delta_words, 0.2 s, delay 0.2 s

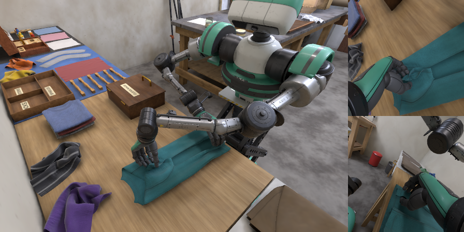R 188 608 588, 30 90 -31, 52 -43 -74, 24, tips 15 28 124, 21 66 125, 4 66 125, -13 67 122, -28 69 109. L -75 595 461, 27 91 -32, 59 -42 -69, 24, tips 15 -28 124, 21 -66 125, 4 -66 125, -12 -67 122, -28 -68 109. Base. Camera 641, 0 63 78, 100 0 0

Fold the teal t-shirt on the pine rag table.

R left 43 up 21 away 35 tipaway 6 cw 4 tipleft 3 open 9t500495500i500504500m500504500r500504500l500504500 L left 8 up 29 near 2 tipaway 4 ccw 6 tipleft 6 open 8t500504500i500496500m500496500r500496500l500495500
